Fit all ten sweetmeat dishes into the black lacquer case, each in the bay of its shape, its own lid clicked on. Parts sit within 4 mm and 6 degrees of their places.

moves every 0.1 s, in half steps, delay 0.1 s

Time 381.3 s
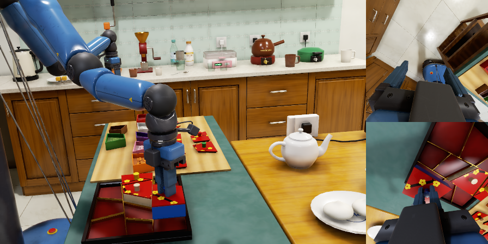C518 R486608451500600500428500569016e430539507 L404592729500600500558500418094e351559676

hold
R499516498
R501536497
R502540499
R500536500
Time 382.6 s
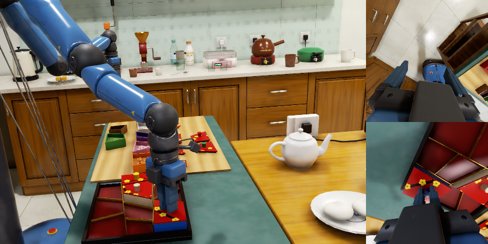C518 R486619450500600500428500569021e433533504 L404592730500600500558500418094e351559676

R498498501
R500494500
R500488500
R501472502
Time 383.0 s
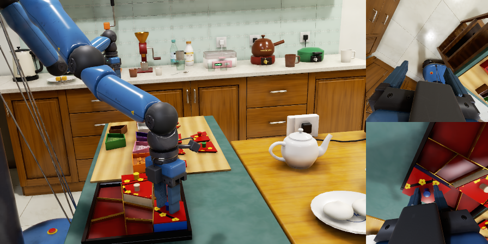C518 R486618450500600500428500569034e433534505 L404592729500600500558500418094e351559676

R502456508
R502460532500494500500
R500474560501482502500
R501488584501448502500
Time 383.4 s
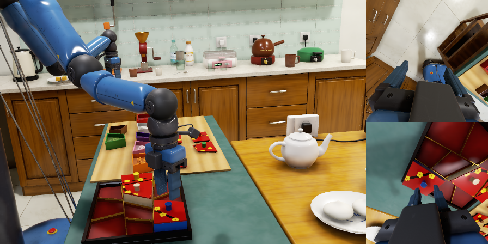C518 R487610455500600500426500567034e430540509 L404592729500600500558500418094e351559676

R505496598500414500500
R505500598500396500500
R503502589500390500500
R504502585501388502500
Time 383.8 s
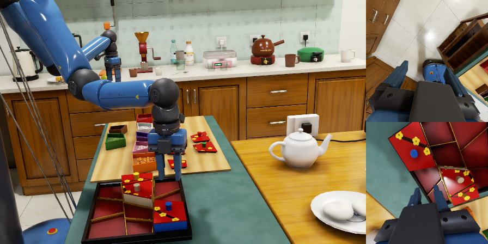C518 R487609478500600500400500497034e423555526 L404592730500600500558500418094e351559676

R505500584501390502500
R504500582503390501500
R503500583502388499500
R503500583500390500500
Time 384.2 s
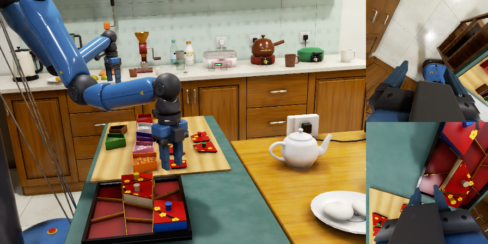C518 R488609496500600500437500423034e419560535 L404592729500600500558500418094e351559676

R504500585500390500500
R504502582501390502500
R505506584501390502500
R506514595502398499500
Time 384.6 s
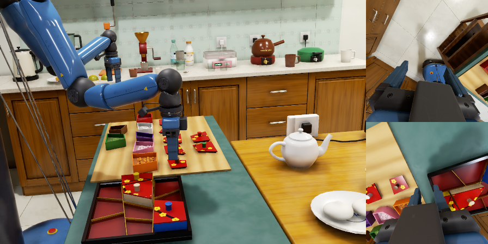C518 R489610515500600500516500401034e415563543 L404592730500600500558500418094e351559676

R503524603502414499500
R503528592500448500500
R502528572500480500500
R500520547
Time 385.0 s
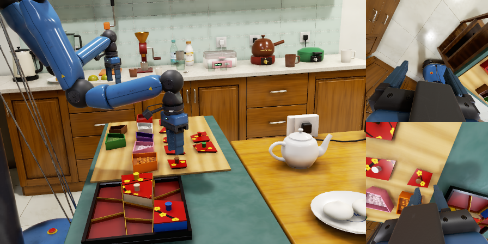C518 R489615533500600499555500417034e412565549 L404592730500600500558500418094e351559676

R502512523
R502504508
R501500502
hold
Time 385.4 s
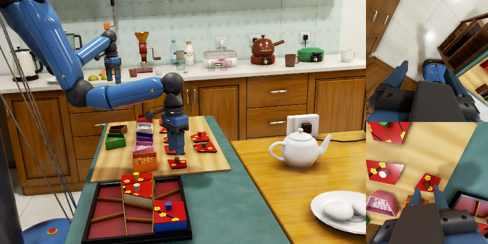C518 R490617538500600500555500417034e411565551 L404592730500600500558500418094e351559676

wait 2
R500520500
R498540501
R498544501
R500536500500500500466
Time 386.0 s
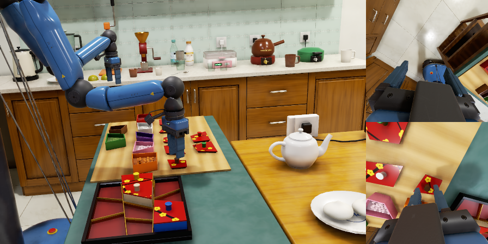C518 R490622538500600500555500417034e411566551 L404592730500600500558500418094e351559676

R500520500
hold
hold
hold
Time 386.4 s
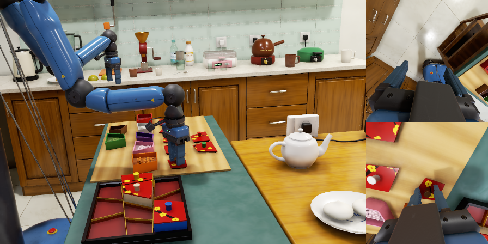C518 R490627539500600500555500417028e411566551 L404592730500600500558500418094e351559676

hold
hold
hold
R500496500
R497482504
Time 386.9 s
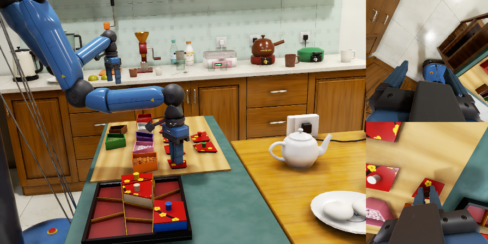C518 R490627539500600500555500417016e411566551 L404592730500600500558500418094e351559676

R492466511500502500500
R471456536500510500500
R450452567500522500500
R434462588500540500500
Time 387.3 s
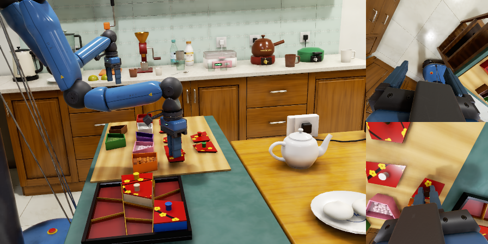C518 R485619544500600500551500414016e404568554 L405592729500600500558500418094e351559676

R426476598501558502500
R424488604503568501500
R422494605503572501500
R421498603503572501500
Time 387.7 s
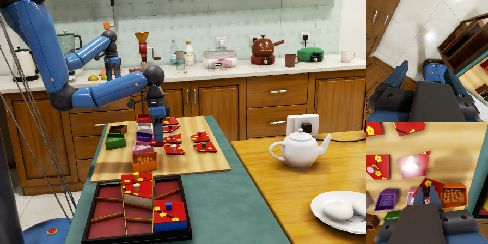C518 R469614566500600500509500400016e389570557 L404592730500600500558500418094e351559676

R421500603501572502500
R422502605501574502500
R422500605502574499500
R422500605502572499500
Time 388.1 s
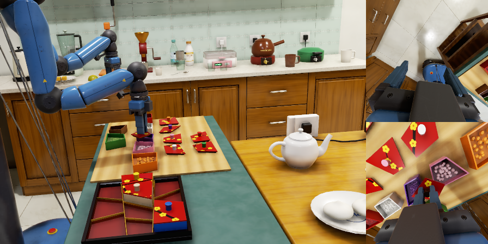C518 R452614588500600499455499411016e380570555 L404592730500600500558500418094e351559676

R422500605503570501500
R424500604503558501500
R425500601503540501500
R437500586503522501500
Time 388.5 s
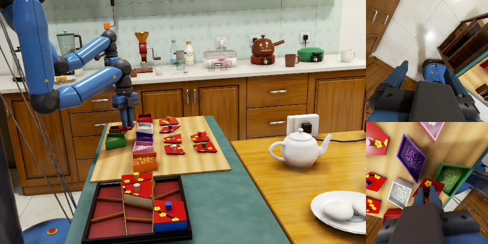C518 R435614611501600499420500441016e380570555 L404592729500600500558500418094e351559676

R452500566
R467500543501502502500
R481500525
hold
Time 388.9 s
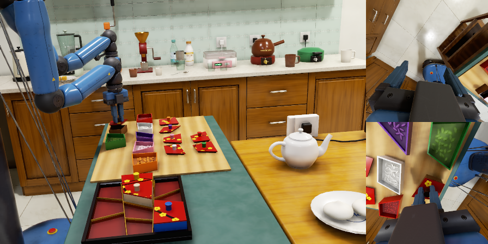C518 R425614623500600500416500446016e383570558 L404592730500600500558500418094e351559676

R499500503
R500500500
hold
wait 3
R499514498
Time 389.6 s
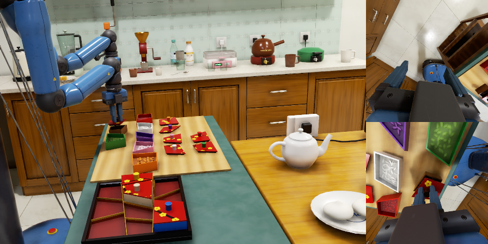C518 R425614624500600500416500446016e383570558 L404592730500600500558500418094e351559676

R501528497500502500500
R502530499
R500528500
R500524500
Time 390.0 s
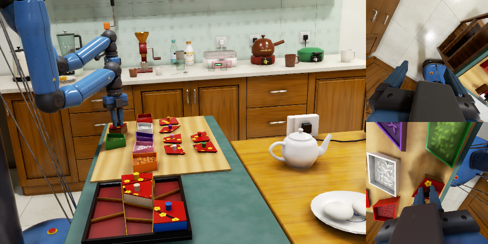C518 R425620624500600500415500447017e382570557 L404592730500600500558500418094e351559676

R499526498
R499526498
hold
hold
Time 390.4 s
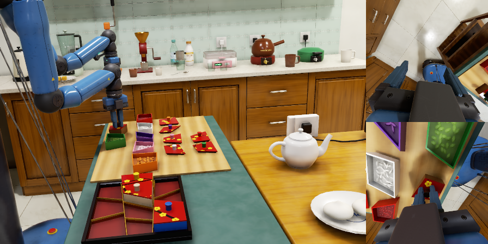C518 R425620624500600500415500447016e382570557 L404592729500600500558500418094e351559676

R499512498
R501498497
R504474489
R509448473500498500500
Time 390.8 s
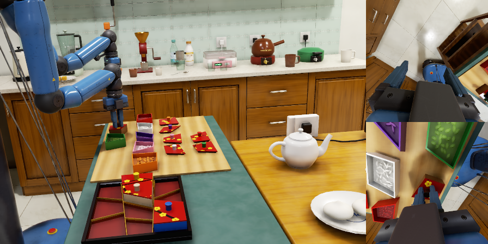C518 R426618623500600500415500447016e382571557 L405592730500600500558500418094e351559676

R521440439500494500500
R534446406500488500500
R542462389500480500500
R544476381497474499500
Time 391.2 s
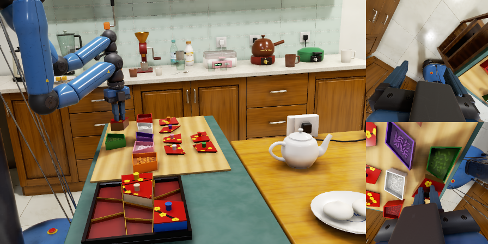C518 R432607605500600501421500439016e377570552 L404592729500600500558500418094e351559676

R544484376497466499500
R543488374497460499500
R541492373497458499500
R538496373497458499500
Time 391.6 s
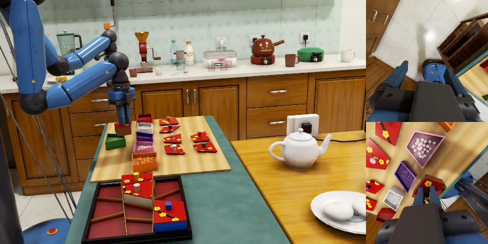C518 R441604581500600501438501422016e371570551 L404592730500600500558500418094e351559676

R538498373497458499500
R538500373497458499500
R535500372497458499500
R533500371497458499500
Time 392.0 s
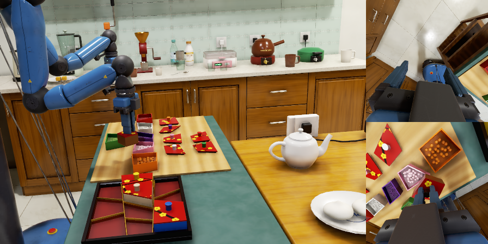C518 R450604550500600501469501405016e375570557 L404592730500600500558500418094e351559676

R531500372497458499500
R530500370497458499500
R529500368498458501500
R529500368498458501500
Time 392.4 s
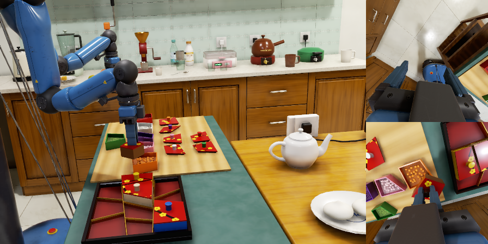C518 R456604525500600501496501400016e384570555 L404592730500600500558500418094e351559676

R527498369497458499500
R523498369497458499500
R520498368497458499500
R520498368497460499500
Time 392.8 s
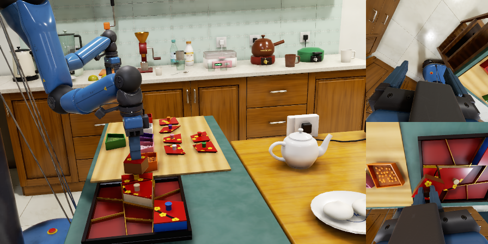C518 R462604493500600501532501405016e402567540 L404592730500600500558500418094e351559676

R520498368498464501500
R518500367498468501500
R518504367499476498500
R516508372499486498500
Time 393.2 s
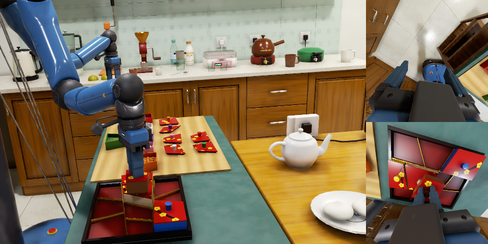C518 R466605468499600501551501414016e410561527 L404592730500600500558500418094e351559676

R509510391497492499500
R505512415
R505508446
R504502471
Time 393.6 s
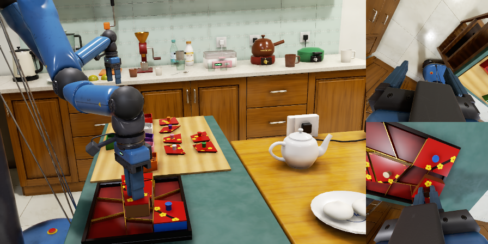C518 R468608446500600501556501417016e419548509 L404592729500600500558500418094e351559676

R503500488
hold
hold
hold
hold
